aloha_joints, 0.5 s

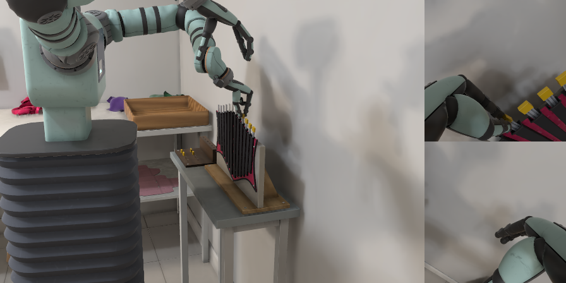R joints 134 113 -108 133 -114 85 -159, 358 -336 483, 0 0 -100, 100 0 0, 81, tips 13 -10 103, 18 89 104, 3 90 105. L joints 96 34 -98 105 81 -96 141, 486 37 267, 8 6 -99, -98 -19 -9, 0, tips 13 -30 105, 14 -44 106, 6 -37 55. Torso joints 362. Base. Camera 201 -1249 581, 14 95 -29, 99 -15 0
[1.683, 0.589, -1.702, 1.831, 1.408, -1.678, 2.456, 0.00, 0.013, -0.030, 0.105, 0.014, -0.044, 0.106, 0.006, -0.037, 0.055, 2.336, 1.975, -1.888, 2.316, -1.984, 1.491, -2.772, 1.00, 0.013, -0.010, 0.103, 0.018, 0.089, 0.104, 0.003, 0.090, 0.105, 0.362, 0.000, 0.000, 0.000]

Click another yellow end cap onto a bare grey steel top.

[1.681, 0.589, -1.704, 1.831, 1.405, -1.677, 2.456, 0.08, 0.013, -0.023, 0.104, 0.012, -0.052, 0.105, 0.006, -0.037, 0.056, 2.336, 1.975, -1.888, 2.316, -1.984, 1.491, -2.772, 1.00, 0.013, -0.010, 0.103, 0.018, 0.089, 0.104, 0.003, 0.090, 0.105, 0.362, 0.000, 0.000, 0.000]
